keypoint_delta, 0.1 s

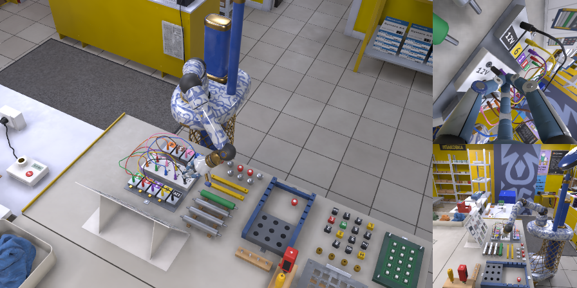R -76 1451 1182, -69 72 8, -71 -69 14, 0, tips 0 -5 148, 7 4 149, -5 5 149. Base. Camera 2382, 3 72 69, 100 -4 0

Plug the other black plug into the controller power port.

R502502501504505497491492500t500514493i481490488m519488487 B500500500
